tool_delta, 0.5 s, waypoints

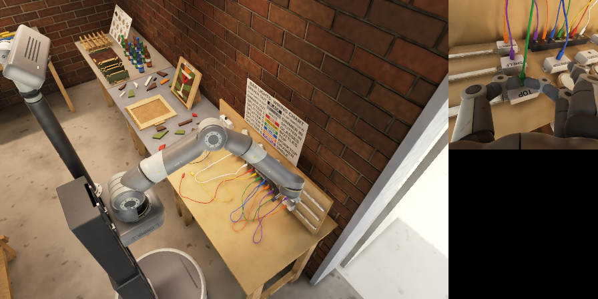R 320 1193 819, 16 85 50, -56 -34 76, 5, tips 0 -16 158, 30 95 176, 0 12 161, -30 94 176. Base. Camera 2280, 0 74 67, 100 0 0

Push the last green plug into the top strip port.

R490500504500500500495t500515491i500500500m500477484r500500500 B500500500
